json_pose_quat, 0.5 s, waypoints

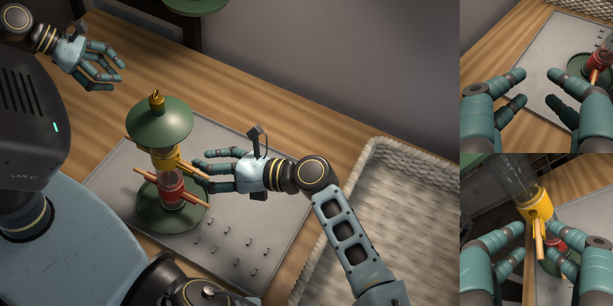R 362 -49 217, -18 92 -36, 90 0 -44, 27, tips 18 -22 131, 19 21 131, -19 21 131, -19 -21 131. L 450 260 222, 39 -69 -61, -87 -50 0, 23, tips 19 20 131, 19 -19 131, -19 -19 131, -19 19 131. Base. Camera -49 -355 970, 50 31 -81, 54 -84 1
{"right": {"position": [0.362, -0.049, 0.217], "rotation": [0.511, -0.662, -0.491, -0.244], "gripper": 0.027, "thumb": [0.018, -0.022, 0.131], "index": [0.019, 0.021, 0.131], "middle": [-0.019, 0.021, 0.131], "ring": [-0.019, -0.021, 0.131]}, "left": {"position": [0.450, 0.260, 0.222], "rotation": [0.222, 0.777, -0.450, 0.380], "gripper": 0.023, "thumb": [0.019, 0.020, 0.131], "index": [0.019, -0.019, 0.131], "middle": [-0.019, -0.019, 0.131], "ring": [-0.019, 0.019, 0.131]}, "base": [0.000, 0.000, 0.000]}

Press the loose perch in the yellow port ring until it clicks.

{"right": {"position": [0.373, -0.029, 0.223], "rotation": [0.509, -0.664, -0.489, -0.246], "thumb": [0.018, -0.023, 0.131], "ring": [-0.019, -0.022, 0.131]}, "left": {"position": [0.451, 0.261, 0.222], "gripper": 0.022}, "base": [0.000, 0.000, 0.001]}
